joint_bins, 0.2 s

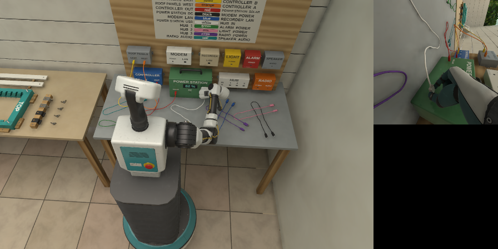R joints 31 21 79 59 -76 -115, 622 -285 889, 72 -2 -70, -8 99 -10, 3, tips 20 36 124, 15 63 127, 6 44 64, -10 43 57, -22 42 52. Torso joints 373. Base. Camera -605 -218 2168, 60 3 -80, 6 -100 1

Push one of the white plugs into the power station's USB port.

133 128 121 130 126 123 0 128 128 128 128 128 128 128 128 128 128 128 128 128 128 128 128 128 128 128
